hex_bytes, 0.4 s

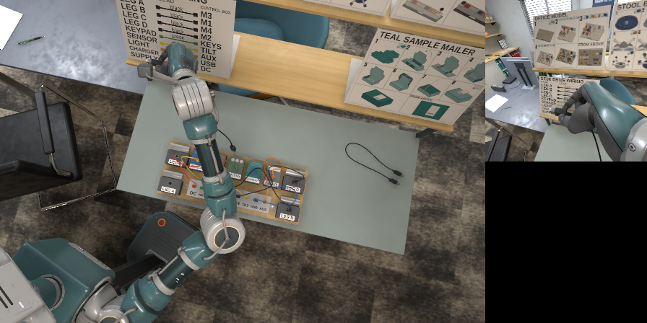R -213 726 373, -64 73 22, 28 -5 96, 0, tips 16 36 123, 16 57 125, 6 45 63, -10 43 56, -22 42 51. Base. Camera 2155, -1 99 16, 100 1 0

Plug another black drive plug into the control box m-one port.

B0383A4CA800800800FEE800800800800800800800800800800800800800800800800800800
